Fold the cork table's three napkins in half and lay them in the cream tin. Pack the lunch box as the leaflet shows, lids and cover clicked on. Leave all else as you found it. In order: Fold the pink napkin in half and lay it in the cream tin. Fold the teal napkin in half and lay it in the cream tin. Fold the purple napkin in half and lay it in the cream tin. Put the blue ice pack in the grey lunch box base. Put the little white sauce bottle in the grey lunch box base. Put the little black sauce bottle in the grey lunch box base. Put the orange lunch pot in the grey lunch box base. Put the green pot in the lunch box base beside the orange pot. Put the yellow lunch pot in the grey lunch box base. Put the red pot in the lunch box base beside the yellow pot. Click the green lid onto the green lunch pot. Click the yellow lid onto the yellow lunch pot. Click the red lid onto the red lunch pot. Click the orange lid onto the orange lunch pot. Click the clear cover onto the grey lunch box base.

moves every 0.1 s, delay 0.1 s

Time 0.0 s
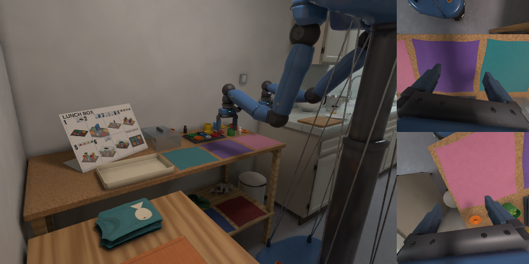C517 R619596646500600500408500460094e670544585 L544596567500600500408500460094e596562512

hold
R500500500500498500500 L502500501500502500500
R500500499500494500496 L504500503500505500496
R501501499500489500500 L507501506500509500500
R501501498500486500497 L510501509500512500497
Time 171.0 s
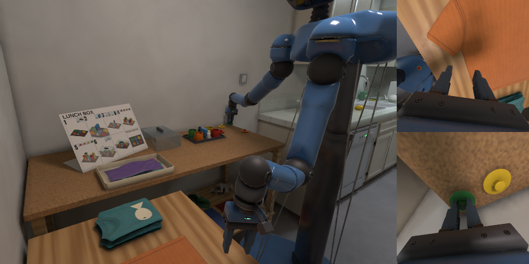C517 R569622722495597522403500475019e592557632 L530622373488599498401488489047e589591429

R477478472499493500500
R474483469499493500500
R473487469500493500500
R473490469500493500500
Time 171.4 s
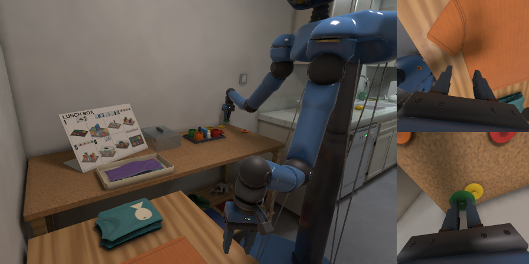C517 R559614709492597521406500465019e590567623 L530622373488599498401488489047e589591429

R472491469499492500500
R472492469499492500500
R471493469500493500500
R470494468500493500500
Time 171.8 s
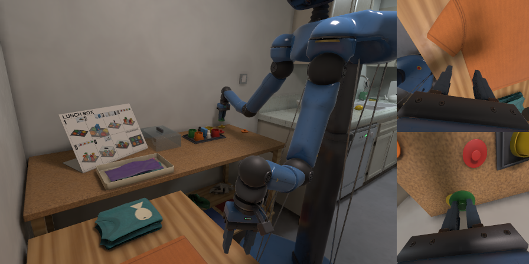C517 R547610695490598520411500455019e586574615 L530622373488599498401488489047e589591429

R470494469499492500500
R471496469499492500500
R471497470500493500500
R471498470500492500500
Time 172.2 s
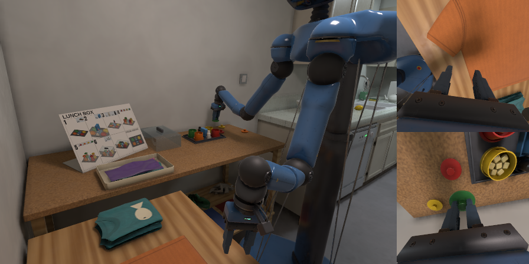C517 R534607681488598518417500445019e581577608 L530622373488599498401488489047e589591429

R470498470500492501500
R470498470500492501500
R470499470499492500500
R469499471499492500500
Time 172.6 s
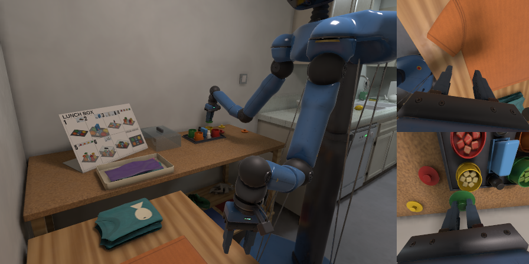C517 R521607667486597517424500435019e577580601 L530622373488599498401488489047e589591429

R469499471500492500500
R469498471500492500500
R469499470500492500500
R469500470500492501500
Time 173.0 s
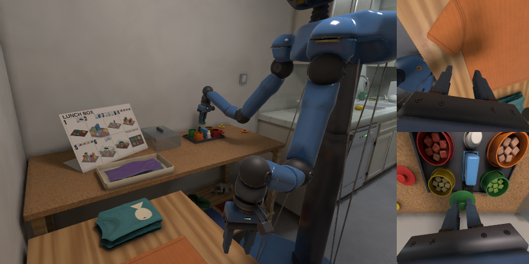C517 R507606654484598515433500426019e572579596 L530622373488599498401488489047e589591429

R470503470500492501500
R471505472500492500500
R478507480500494500500
R487509489499496500500
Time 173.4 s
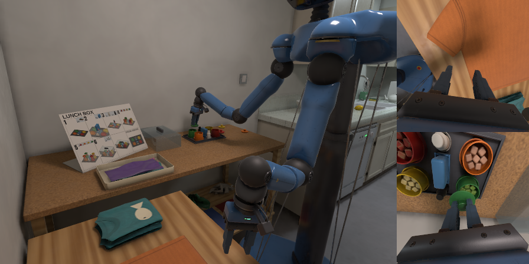C517 R494608641482598513442501418019e566579591 L530622373488599498401488489047e589591429

R495507495
R499502499
hold
hold
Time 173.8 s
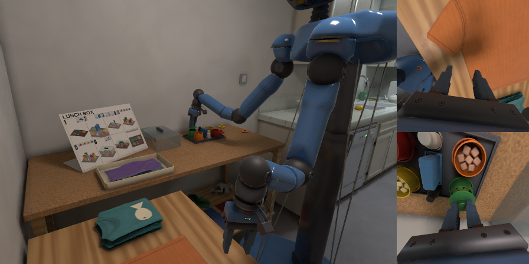C517 R492610639482598512444500417019e565578590 L530622373488599498401488489047e589591429

R500501500
R500502500
R500504500
R500505500
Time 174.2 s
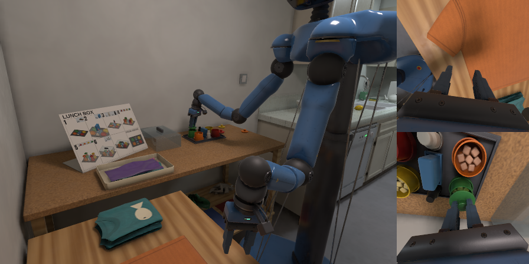C517 R492611639482598512444500417019e565579590 L530622373488599498401488489047e589591429

R501505500
R501505500
R500505500
R500505500
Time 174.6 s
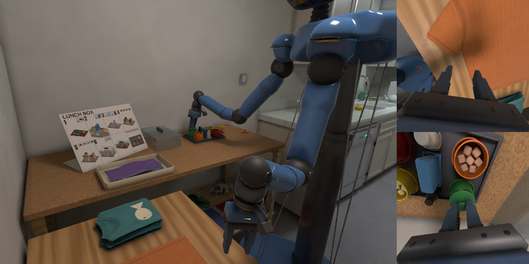C517 R492613639482598512444500417019e566579590 L530622373488599498401488489047e589591429

R500504500
R500503500
hold
hold
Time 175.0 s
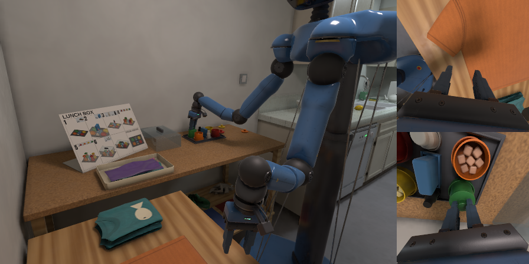C517 R492615639482598512444500417019e566579590 L530622373488599498401488489047e589591429

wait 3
R500501500
R500503500
R500504500
R500504500500500500500
R500505500
hold
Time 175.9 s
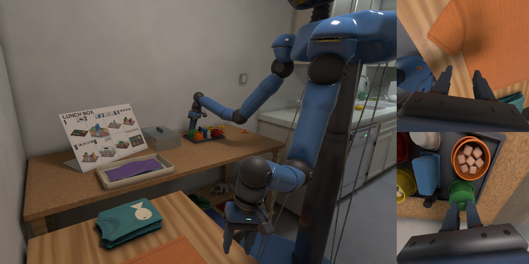C517 R492615639481597513444500417019e566579589 L530622373488599499401488489047e589591429

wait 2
R500506501
R500507501
R500508501
hold
R499509500
hold
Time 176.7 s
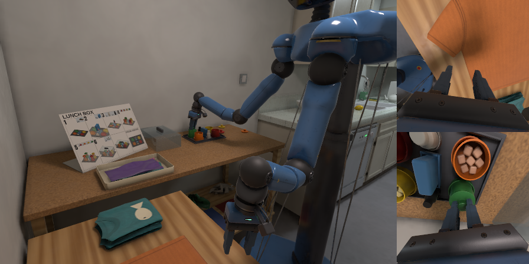C517 R492615639481597513444500417019e566579589 L530622373488599499401488489047e589591429

hold
R499507501
R499505501
R500503500
R500501500
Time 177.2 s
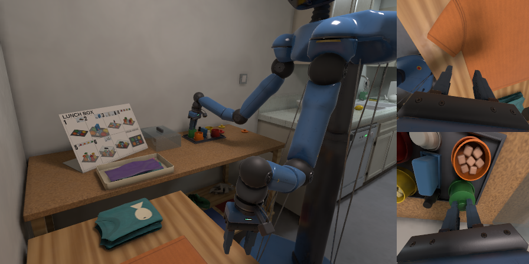C517 R492615639482597513444500417019e566579589 L530622373488599499401488489047e589591429

R500499500
R500496500
R500495500
R500496500
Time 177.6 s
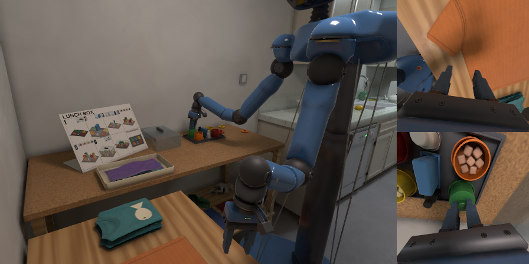C517 R492615639482598512444500417019e566579589 L530622373488599498401488489047e589591429

hold
hold
R500499500
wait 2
R500501500
R500503500
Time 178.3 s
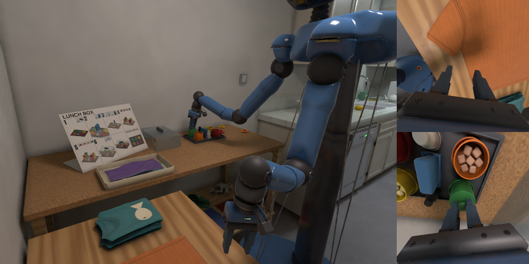C517 R492614639482598512444500417019e566579590 L530622373488599498401488489047e589591429

R500503500
R500503500
hold
hold
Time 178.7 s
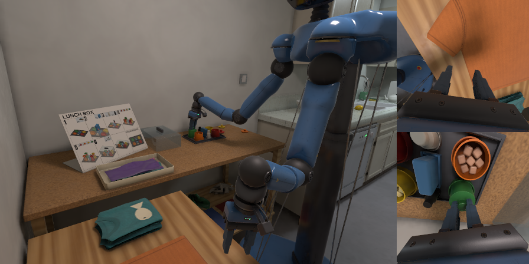C517 R492615640482598512444500417019e566579589 L530622373488599498401488489047e589591429

hold
hold
R500501500
hold
hold
R500501500500500500520
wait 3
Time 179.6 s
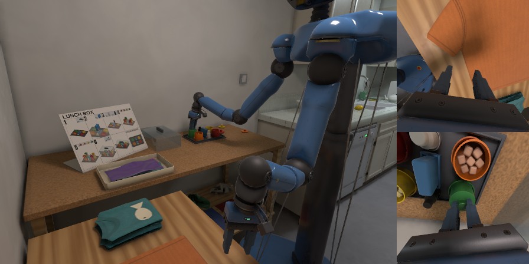C517 R492615639482597513444500417019e566580589 L530622373488599499401488489047e589591429

hold
hold
hold
hold
R501491500
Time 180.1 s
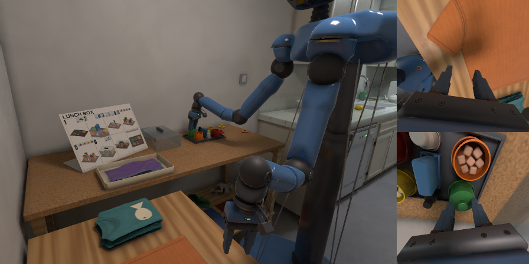C517 R492615639482598512444500417039e566580589 L530622373488599499401488489047e589591429

R504482501
R511480511500503500500
R518484522499506500500
R524490529499507499500
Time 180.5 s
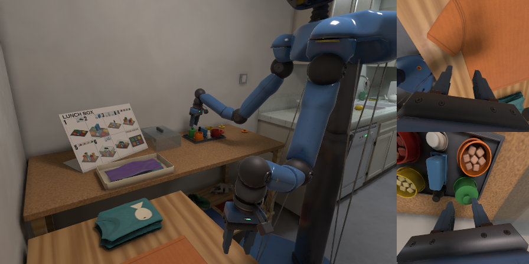C517 R495609643482598513441500419039e566579591 L530622373488599499401488489047e589591429

R529497531500507499500
R530500531500508500500
R530500530499508500500
R529500530500507499500
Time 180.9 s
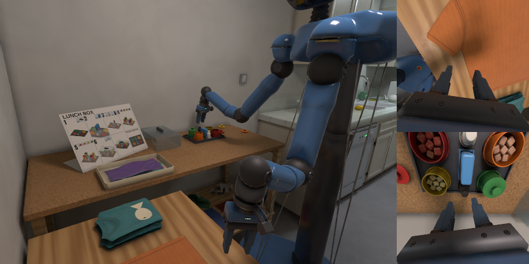C517 R507607656484598514432499426039e570579596 L530622373488599498401488489047e589591429

R529501531500508499500
R528503531500508500500
R527504531500508500500
R528505531500508499500
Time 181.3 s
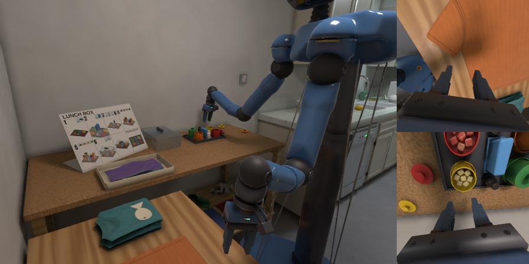C517 R520608670486598515424499435039e575578602 L530622373488599499401488489047e589591429

R528505531500508499500
R527506531500508500500
R527505531500508500500
R528506531500508500500
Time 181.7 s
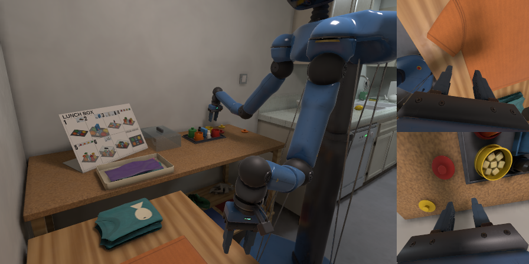C517 R532611684489598516417499445039e579575609 L530622373488599499401488489047e589591429

R528506532501508500500
R528507532500507499500
R527509531500507499500
R524512530500507500500
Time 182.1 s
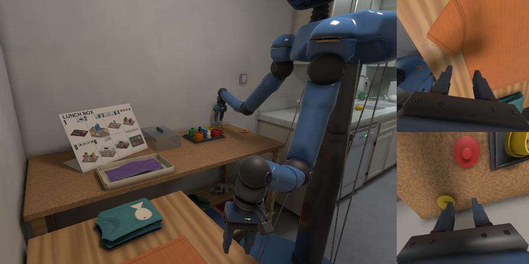C517 R544614699491598517411500455039e582571617 L530622373488599499401488489047e589591429

R519514528500506500500
R512514522500504500500
R506513514501502500500
R502508506501501500500
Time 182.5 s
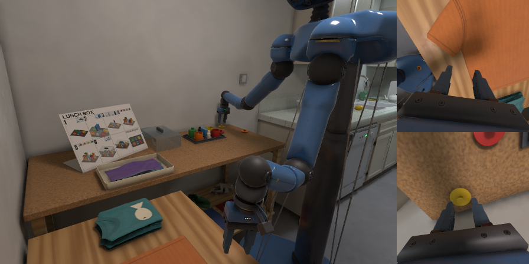C517 R551621710493598517408499462039e585564625 L530622373488599498401488489047e589591429

R501502501
hold
hold
R500502501
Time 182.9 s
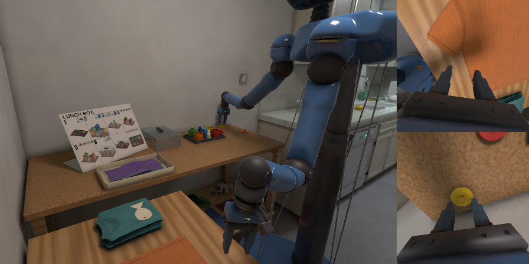C517 R552622711493598518407500463039e585563626 L530622373488599499401488489047e589591429

R499505501500500500497
R499508502
R500509502
R500509502
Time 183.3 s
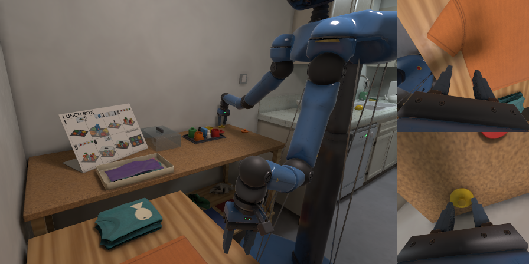C517 R551625711493598517407500463039e585562626 L530622373488599498401488489047e589591429

R500509502
R500507502
R500505501
hold
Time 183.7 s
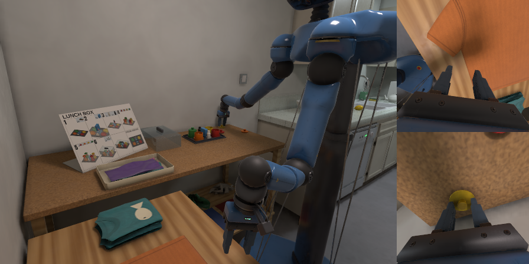C517 R551628712493598517407500463036e584560628 L530622373488599498401488489047e589591429

R500500500500500500497
hold
hold
hold
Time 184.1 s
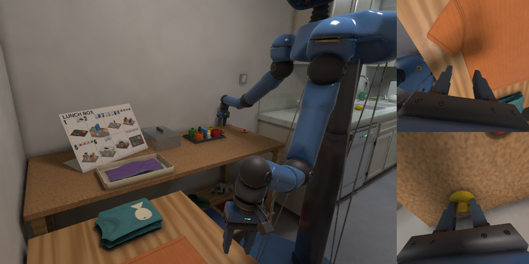C517 R551629712493598517407500463033e584560628 L530622373488599498401488489047e589591429

hold
R500500500500500500494
hold
R500499500500500500494
hold
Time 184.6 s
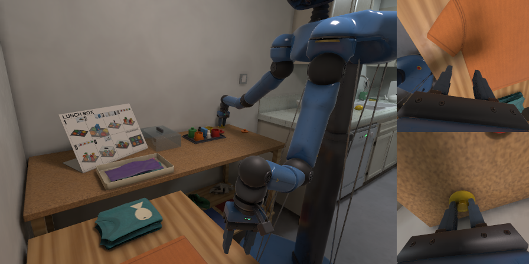C517 R551629712493598517407500463022e584560628 L530622373488599498401488489047e589591429

R500500500500500500494
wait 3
R500500500500500500494
hold
hold
R499491498
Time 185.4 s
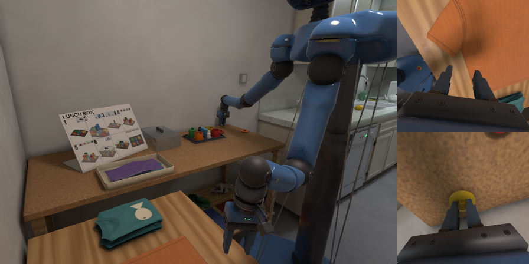C517 R551628712493598517407500463020e584560628 L530622373488599498401488489047e589591429

R498482496
R493477488500498500500
R488475480499496500500
R485478474499495500500
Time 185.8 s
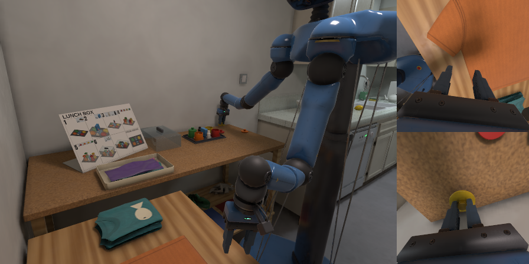C517 R550622710493598518408500461020e584563625 L530622373488599498401488489047e589591429

R483482470500494500500
R481486468500494500500
R481488469499494500500
R481489468499494500500
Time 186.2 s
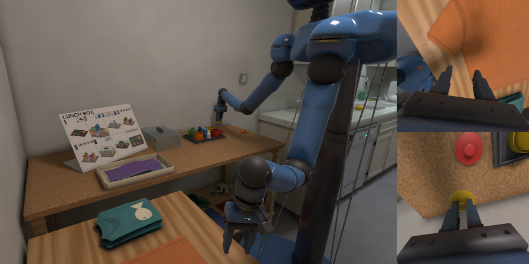C517 R543613697491598517411500454020e582571616 L530622373488599498401488489047e589591429

R481491467500493500500
R481493467500493500500
R481495467499494500500
R480497466499494500500
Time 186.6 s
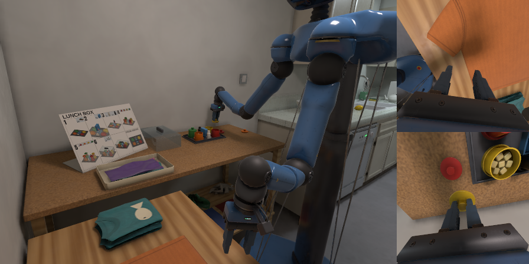C517 R534609682489598516416500445020e580576608 L530622373488599498401488489047e589591429

R480499466500493500500
R481500467500493500500
R483501469500494500500
R488504477499496500500
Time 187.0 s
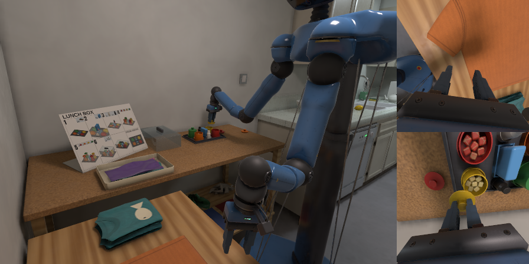C517 R526608667488598515422500437020e578581600 L530622373488599498401488489047e589591429

R493508486499497500500
R497506494
hold
hold
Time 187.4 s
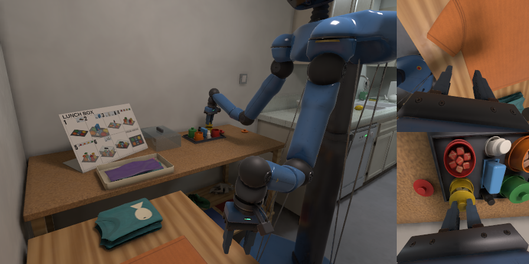C517 R522611660488598513426500433020e578583596 L530622373488599498401488489047e589591429

hold
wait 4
R500500500
R500502500
R501504500
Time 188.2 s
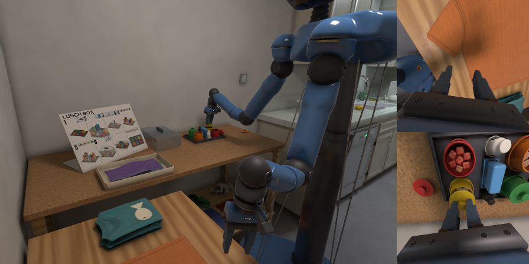C517 R522611660488598513425500433020e578582596 L530622373488599498401488489047e589591429

R501505500
R500505500
R500505500
R500505500
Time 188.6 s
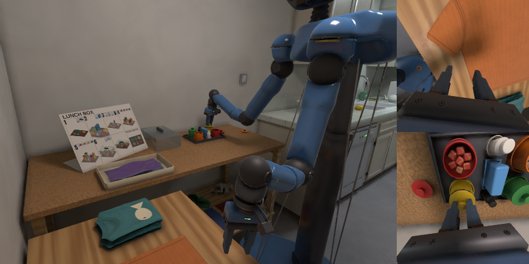C517 R522613660488598513425500433020e579583596 L530622373488599498401488489047e589591429

R500504500
R500503500
R501503500
hold
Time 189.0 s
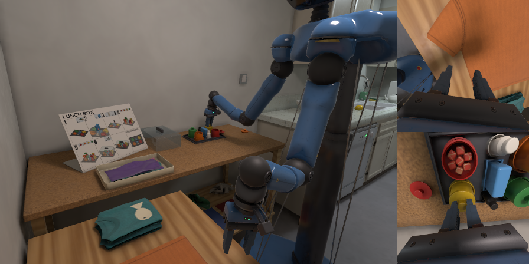C517 R522615660488598513426500433020e579583595 L530622373488599498401488489047e589591429

hold
R500501500
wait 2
R500502500
hold
R500503500
R500505500
R500506501
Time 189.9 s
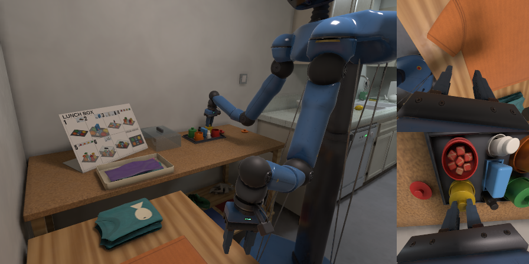C517 R522615660487598514425500433020e579583595 L530622373488599499401488489047e589591429

R500507501
R500508501500500500500
R500510501
hold
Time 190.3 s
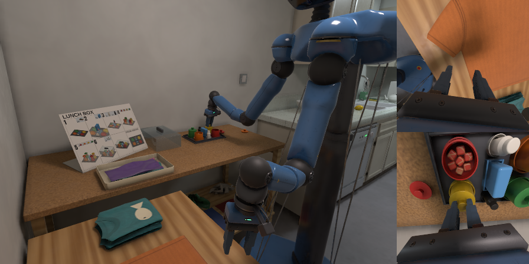C517 R522615660487598514426500433020e579583595 L530622373488599499401488489047e589591429

R500510500
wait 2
R500508501
R500507501
R500504500
R500502500
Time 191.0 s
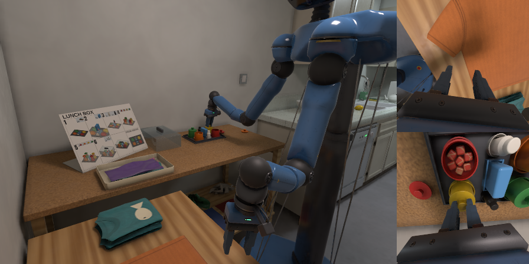C517 R522615660487598514426500433020e579583595 L530622373488599499401488489047e589591429

R500499500
R500497500
R500496500
R501496500
